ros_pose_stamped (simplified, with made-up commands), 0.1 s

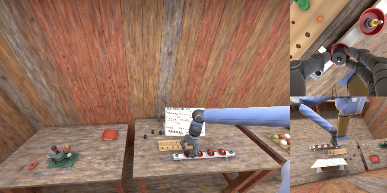R 516 -474 100, -3 0 -100, -86 -50 2, 33, tips 0 -29 177, 15 27 178, -15 27 178. Base. Camera 144 -31 886, 85 -20 -50, -23 -97 0
pose: {position: {x: 0.5159, y: -0.4741, z: 0.1000}, orientation: {x: 0.866, y: -0.499, z: -0.012, w: 0.005}}
gripper: {position: 0.0331}
thumb: {thumb_x: 0.0000, thumb_y: -0.0287, thumb_z: 0.1768}
index: {index_x: 0.0152, index_y: 0.0267, index_z: 0.1780}
middle: {middle_x: -0.0152, middle_y: 0.0270, middle_z: 0.1782}
base: {forward: 0.0000, left: 0.0000, turn_left: 0.000}

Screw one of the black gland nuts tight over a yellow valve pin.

pose: {position: {x: 0.5154, y: -0.4734, z: 0.0994}, orientation: {x: 0.953, y: -0.303, z: -0.012, w: 0.007}}
gripper: {position: 0.0333}
thumb: {thumb_x: 0.0000, thumb_y: -0.0288, thumb_z: 0.1766}
index: {index_x: 0.0152, index_y: 0.0260, index_z: 0.1780}
middle: {middle_x: -0.0152, middle_y: 0.0268, middle_z: 0.1781}
